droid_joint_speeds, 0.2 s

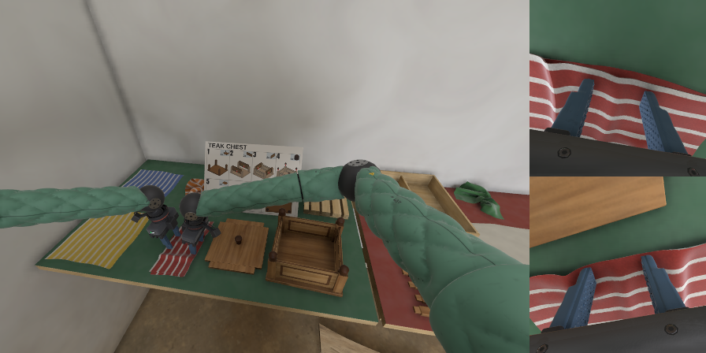R joints 75 13 -101 94 71 -69 15, 692 178 16, 5 13 -99, -94 34 0, 48. L joints 86 51 -115 103 88 -59 -58, 724 269 20, -5 -13 -99, 94 -33 0, 48. Torso joints 749. Camera 153 -6 722, 79 -10 -60, -13 -99 0

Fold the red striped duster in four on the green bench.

[0.02, 0.01, 0.01, 0.03, 0.01, -0.02, 0.01, 0.56, 0.01, 0.03, 0.01, 0.00, 0.02, -0.02, -0.04, 0.56, 0.001]
